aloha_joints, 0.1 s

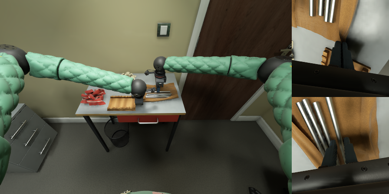R joints 84 35 -99 99 82 -78 -25, 777 -88 830, 0 0 -100, 100 1 0, 17. L joints 89 33 -112 120 51 -73 8, 682 38 825, 43 0 -90, -90 0 -43, 2. Torso joints 658. Base. Head 0 46. Camera 146 0 1418, 69 0 -72, 0 -100 0
[1.560, 0.576, -1.955, 2.100, 0.884, -1.268, 0.138, 0.02, 1.461, 0.604, -1.728, 1.735, 1.430, -1.361, -0.428, 0.15, 0.658, 0.000, 0.000, 0.000, -0.001, 0.800]

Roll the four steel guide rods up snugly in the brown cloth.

[1.560, 0.576, -1.955, 2.100, 0.883, -1.268, 0.139, 0.00, 1.452, 0.602, -1.730, 1.730, 1.423, -1.355, -0.429, 0.15, 0.658, 0.000, 0.000, 0.000, 0.000, 0.800]
